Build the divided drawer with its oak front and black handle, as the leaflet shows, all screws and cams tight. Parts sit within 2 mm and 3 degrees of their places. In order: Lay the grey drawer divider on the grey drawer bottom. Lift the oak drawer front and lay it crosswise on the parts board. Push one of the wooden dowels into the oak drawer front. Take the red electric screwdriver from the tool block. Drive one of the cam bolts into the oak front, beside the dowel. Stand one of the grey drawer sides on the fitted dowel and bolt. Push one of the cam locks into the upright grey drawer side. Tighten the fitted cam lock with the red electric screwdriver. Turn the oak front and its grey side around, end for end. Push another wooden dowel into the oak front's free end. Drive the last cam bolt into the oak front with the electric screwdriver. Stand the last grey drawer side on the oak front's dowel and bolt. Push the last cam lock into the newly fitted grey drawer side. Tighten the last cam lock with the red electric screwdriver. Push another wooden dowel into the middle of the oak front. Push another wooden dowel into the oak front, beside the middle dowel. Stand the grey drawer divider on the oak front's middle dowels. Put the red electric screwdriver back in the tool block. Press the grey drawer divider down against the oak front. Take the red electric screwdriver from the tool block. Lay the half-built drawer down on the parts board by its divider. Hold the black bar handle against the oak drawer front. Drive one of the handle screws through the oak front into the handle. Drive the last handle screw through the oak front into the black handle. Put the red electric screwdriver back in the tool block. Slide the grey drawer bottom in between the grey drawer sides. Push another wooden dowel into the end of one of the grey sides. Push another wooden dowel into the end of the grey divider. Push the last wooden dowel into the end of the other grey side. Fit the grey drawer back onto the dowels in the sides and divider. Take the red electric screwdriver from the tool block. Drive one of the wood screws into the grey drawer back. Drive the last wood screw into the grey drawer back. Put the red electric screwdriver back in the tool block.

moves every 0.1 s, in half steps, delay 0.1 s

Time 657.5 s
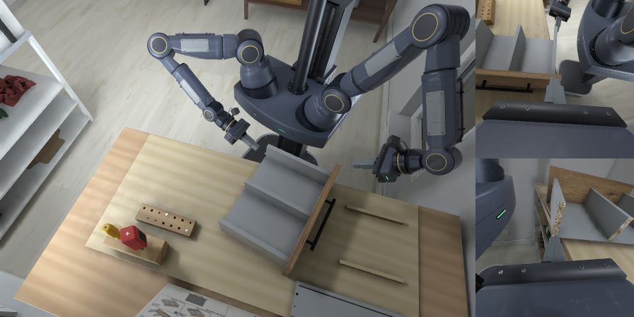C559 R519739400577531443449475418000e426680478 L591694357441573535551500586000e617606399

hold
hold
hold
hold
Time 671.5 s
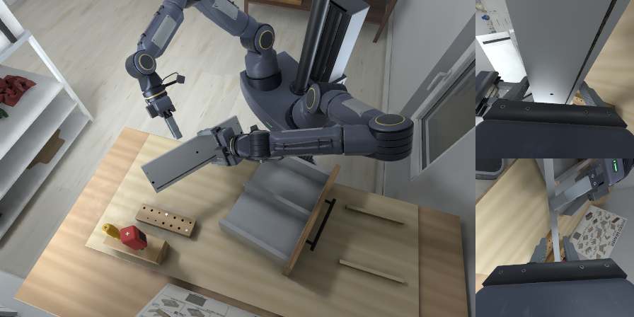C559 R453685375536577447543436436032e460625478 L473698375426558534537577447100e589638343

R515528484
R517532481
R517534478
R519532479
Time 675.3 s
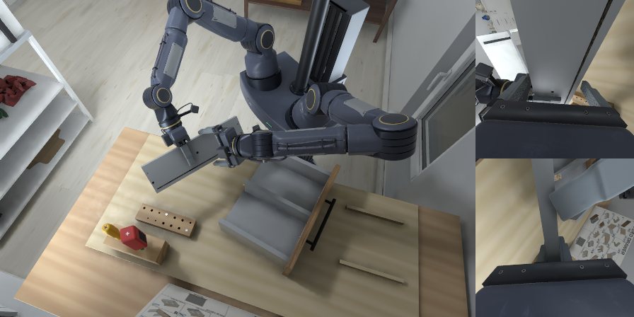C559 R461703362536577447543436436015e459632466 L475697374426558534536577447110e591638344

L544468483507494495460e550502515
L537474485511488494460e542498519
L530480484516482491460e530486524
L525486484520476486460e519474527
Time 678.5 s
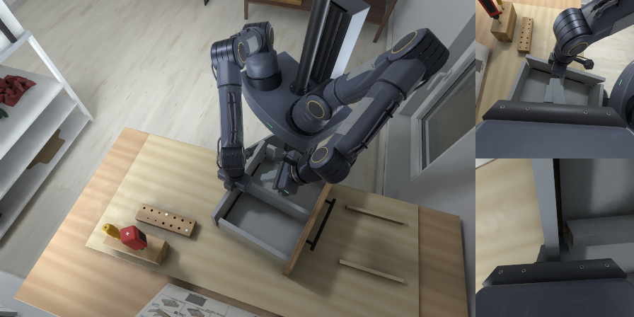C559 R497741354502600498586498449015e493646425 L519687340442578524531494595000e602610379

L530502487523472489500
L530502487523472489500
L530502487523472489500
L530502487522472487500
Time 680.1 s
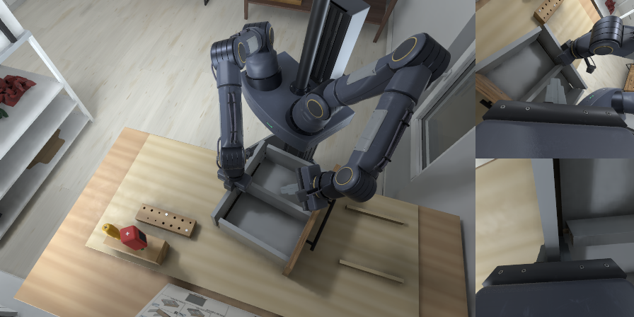C559 R497741354502600498586497449015e493646425 L533689331446579528479455587000e602611377

L529504488523472489500
L529504488523472489500
L529506488523472489500
L529506488523470489500
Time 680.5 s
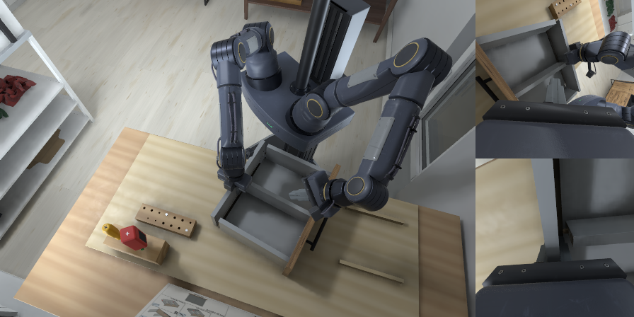C559 R497741354502600498586497449015e493646425 L539690328446579531458443571000e603613375

L528506490522472490500
L528508490522470490500
L528508490522472490500
L529508488523470489500
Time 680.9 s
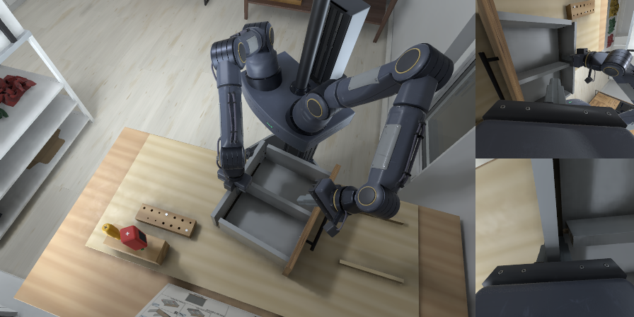C559 R497741354502600498586497449015e493646425 L545692325446578532440438551000e604614373

L528508487523470489500
L526508489523472489500
L525510490521472489500
L526510491521470489500
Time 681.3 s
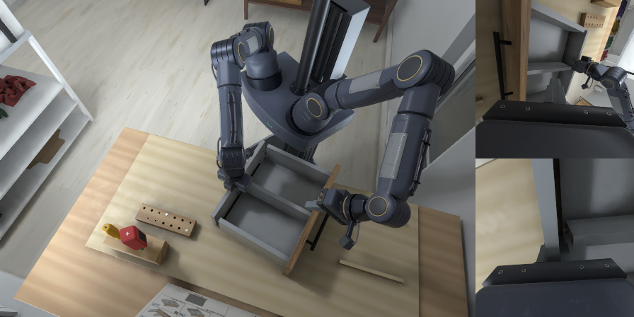C559 R497741354502600498586497449015e493646425 L550694322446577534427437526000e605617370

L526510491522470490500
L525510490523470489500e515518484
L525512490523472489500e513518485
L524512492523472489500
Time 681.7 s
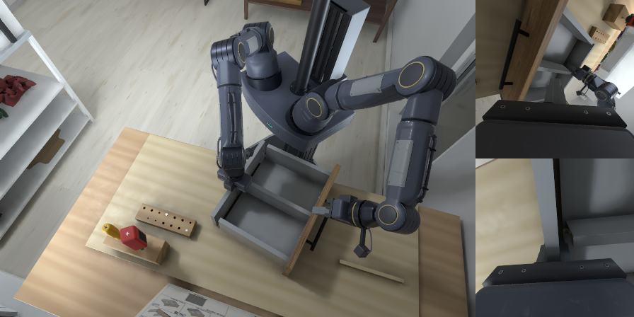C559 R497741354502600498586497449015e493646425 L555697319445576534419441499000e607619368

L524514492522470490500
L521514492522470490500
L521516492523470489500
L519516493523472489500
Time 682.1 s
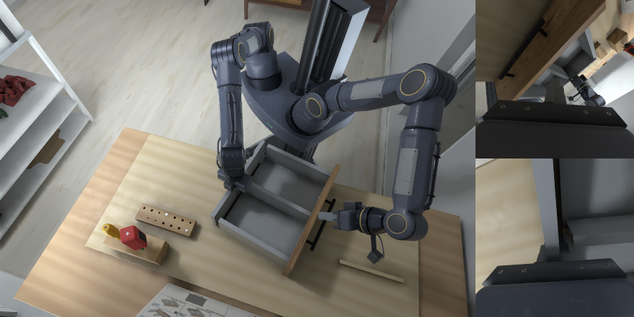C559 R497741354502600498586497449015e493646425 L560700316443575535418450473000e608621366

L518516495521472489500
L517518496521472489500
L515520495523470489500
L514522496523470489500
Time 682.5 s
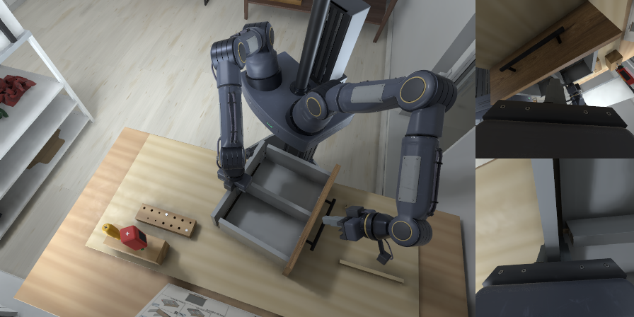C559 R497741354502600498586497449015e493646425 L564704314443574535422464449000e608623363

L513524498523470489500
L508526500522472487500
L504526501523472489500
L503528503523472489500
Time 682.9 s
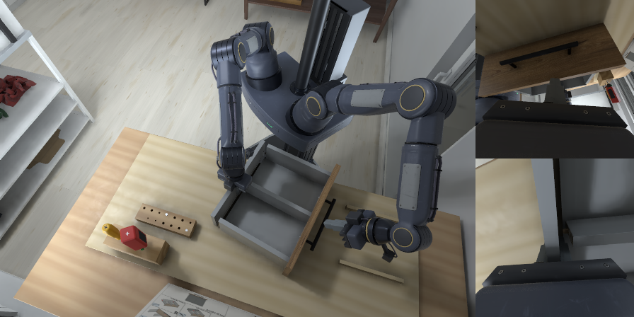C559 R497741354502600498586497449015e493646425 L566710313442573535433481429000e608626360

L502532504521474489500
L496532504518478489500
L493532507515482492500
L491532508508488497500e508518488
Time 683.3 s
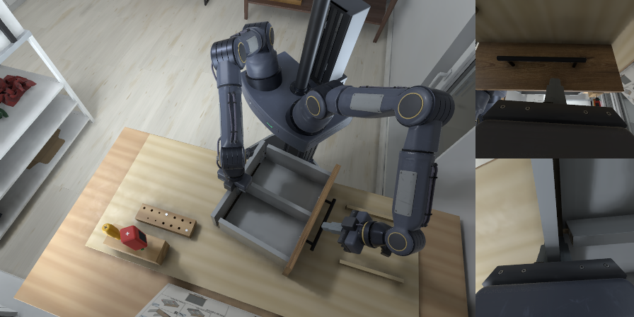C559 R497741354502600498586497449015e493646425 L565716314441573536446497416000e608629357

L491534510
L488532511
L489524509500500500500
L495510506
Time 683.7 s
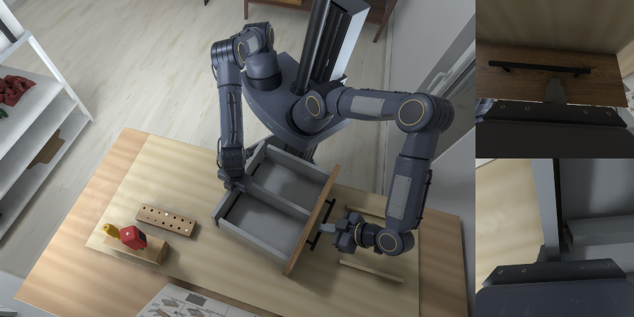C559 R497741354502600498586497449015e493646425 L563724315441572535449500414000e609632355

hold
hold
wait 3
R500494503 L499496501
hold
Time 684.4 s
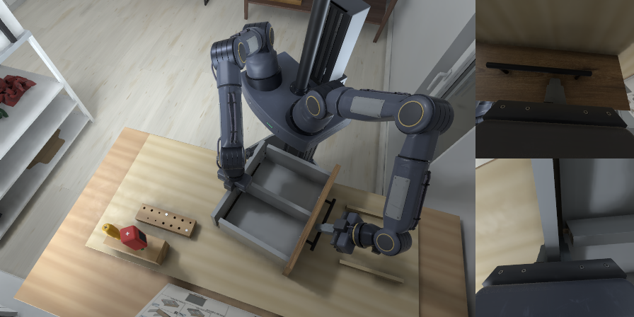C559 R497741354502600498586497449015e493646425 L563725315441572535449500414000e609632355

hold
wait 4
R501498501 L498498506
R503498497501498501500 L496498507
R504498496 L495498506
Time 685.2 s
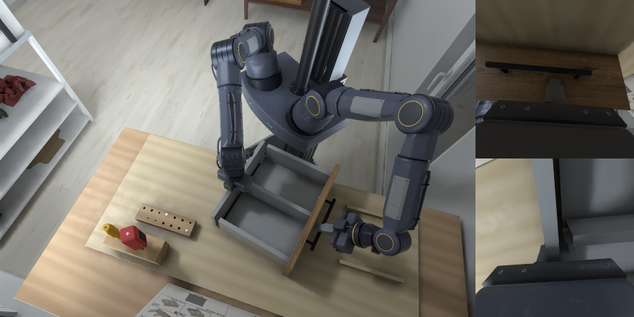C559 R497741354502600498586498449015e493646425 L562724315441572535449500414000e609632355

R504498496
hold
hold
hold
hold
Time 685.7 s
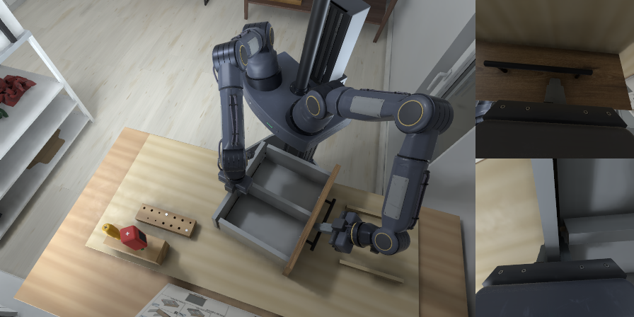C559 R498741353501600499586498450015e494648424 L562724316441572535449500414000e609632355

R503500503
L499498504
R504500501
R507500501 L499498504
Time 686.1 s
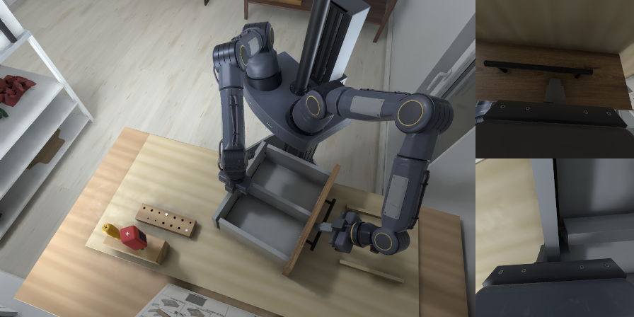C559 R498741353501600499586499449015e494648424 L562724316441572535449500414000e609632355

R508500500 L499498504
R508500500 L497498503
R508500500 L497498503
R508500500 L497498503
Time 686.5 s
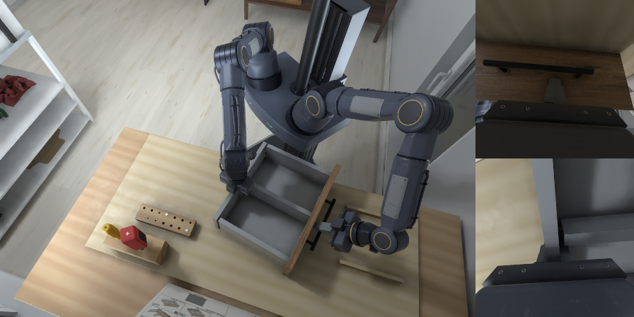C559 R499741352500600499586499449015e495648424 L561724316441572535449500414000e608632355

R508500500 L498498506
R510500498 L495498506
L495498506500500500500
hold
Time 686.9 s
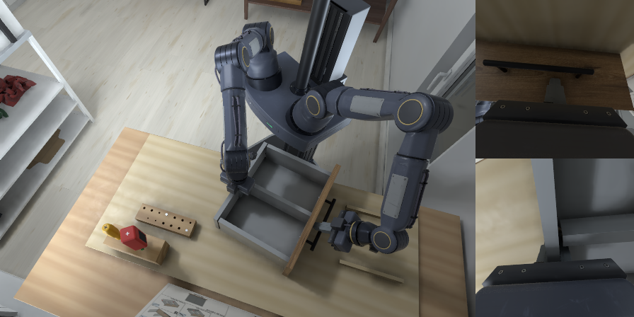C559 R499741352500600499586499449015e495649423 L561724316441573535449500414000e608632355

hold
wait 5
R511498497 L492498506
R515498495 L488498508
R517498493 L485498511
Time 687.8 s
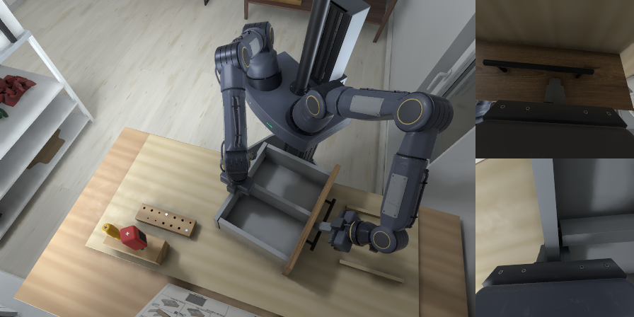C559 R499741352500600500586500449015e496649423 L561724316441573535449500414000e608631355

R518498492 L482498514
R521498492 L478498515
R522498490 L475500516
R523498489 L475500516
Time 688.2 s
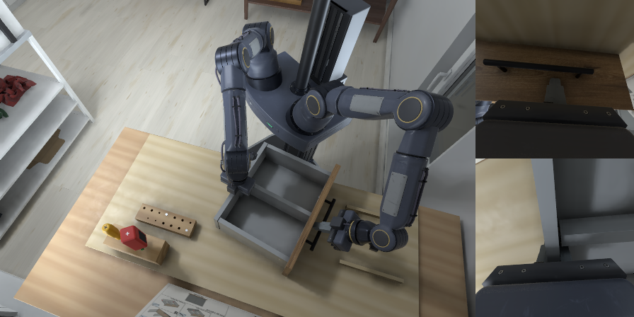C559 R499741352500600500586500449015e496649423 L561724316442574534450500414000e608631356

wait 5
L475500516
R525498490
L474498517
hold
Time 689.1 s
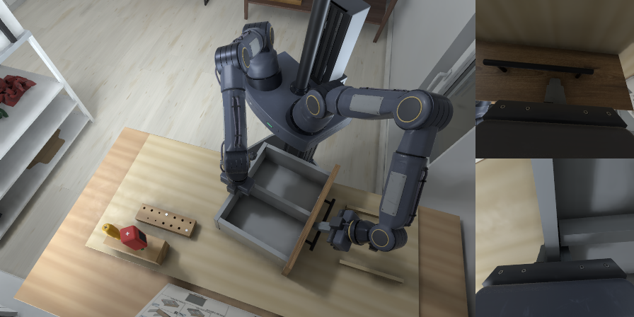C559 R499741352501600500586499449015e495649423 L561724316442574534450500414000e607630356

hold
hold
hold
hold
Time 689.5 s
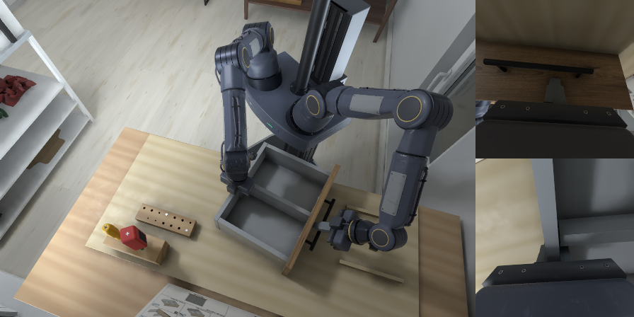C559 R500741352501600500586499449015e495649423 L561724316442575533450500414000e607630356

hold
hold
hold
hold
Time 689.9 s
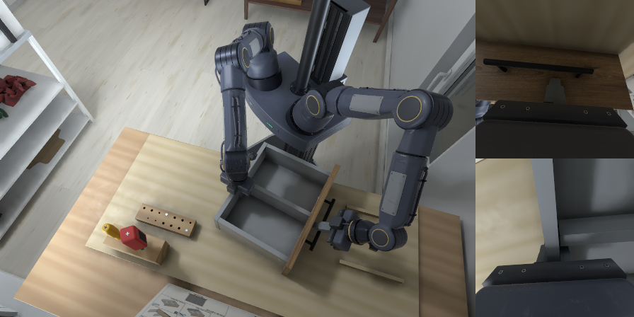C559 R500741352501600500586499449015e495649423 L561724316442575533450500414000e607630356

hold
hold
hold
L474500517
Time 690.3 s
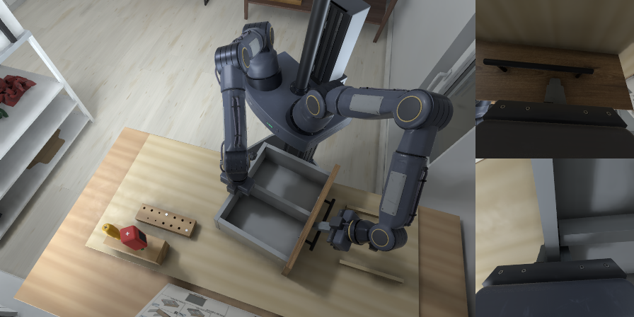C559 R500741352501600500586499449015e495649423 L561724316442575533450500414000e607630356

hold
hold
hold
hold
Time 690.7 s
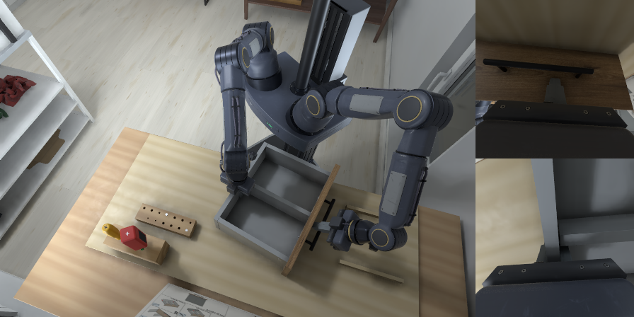C559 R500741352501600500586499449015e495649423 L561724316442575533450500414000e607630356

hold
R525498490
hold
hold
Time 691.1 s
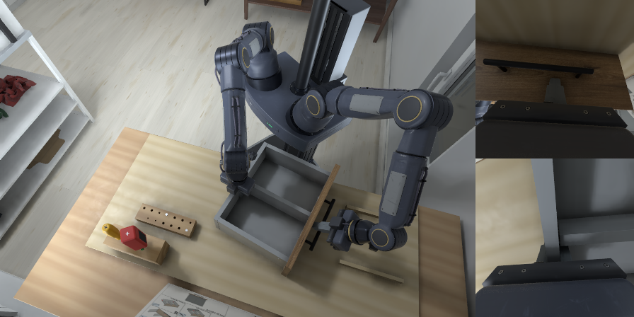C559 R500741352501600500586499449015e495649423 L561724316442575533450500414000e607630356

hold
hold
hold
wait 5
L474500517
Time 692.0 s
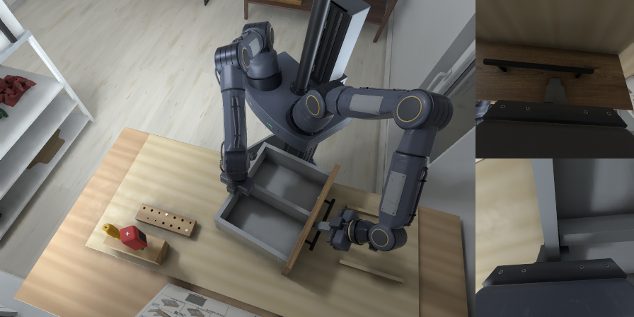C559 R500741352501600500586499449015e495649423 L561724316442575533450500414000e607630356

hold
hold
hold
hold
R521498492 L478500515
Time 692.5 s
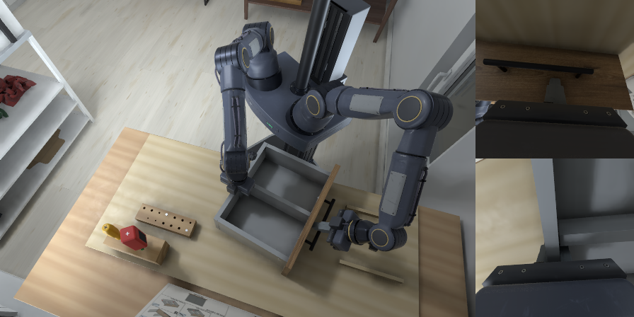C559 R500741352501600500586499449015e495649423 L560724316442575533450500414000e607630356

R518498495 L482500514
R514498496 L487500512
R510498498 L489500509
R506498500 L493498507
R503498503 L498498506
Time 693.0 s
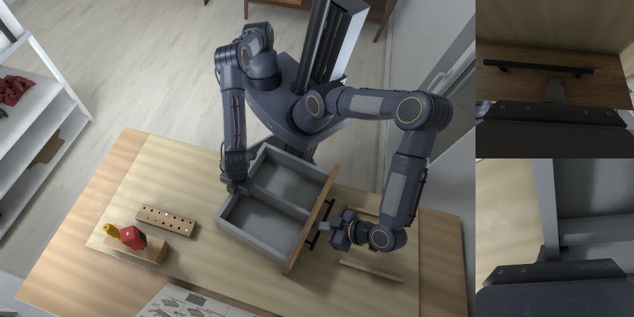C559 R500741352502600499586498449015e495649423 L560724316442574534449500414000e608631355

hold
hold
hold
hold
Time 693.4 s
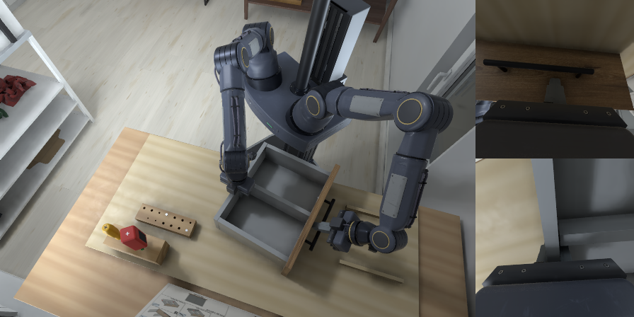C559 R500741352502600499586498449015e495649423 L560724316441573535449500414000e608631355

hold
hold
R503498503500498500517
hold
hold
